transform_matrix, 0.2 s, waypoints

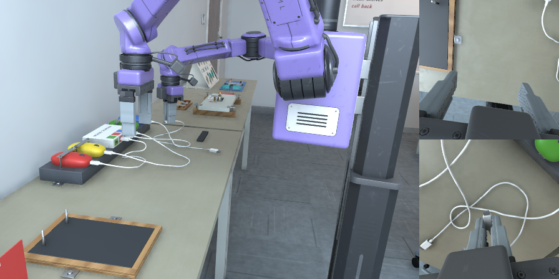R 536 -175 84, 0 1 -100, 84 -55 0, 11. L 414 274 192, 0 0 -100, 15 -99 0, 92. Base. Camera 22 977 413, 29 -91 -30, -95 -31 4
right matrix: 0.549 0.836 0.004 0.536 0.836 -0.549 0.009 -0.175 0.010 -0.002 -1.000 0.084; gripper: 0.011
left matrix: 0.988 0.153 -0.001 0.414 0.153 -0.988 0.001 0.274 0.000 -0.001 -1.000 0.192; gripper: 0.092
base: 0.000 0.000 0.000

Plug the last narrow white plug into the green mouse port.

right matrix: 0.869 0.495 0.016 0.577 0.495 -0.869 0.007 -0.170 0.018 0.002 -1.000 0.082; gripper: 0.000
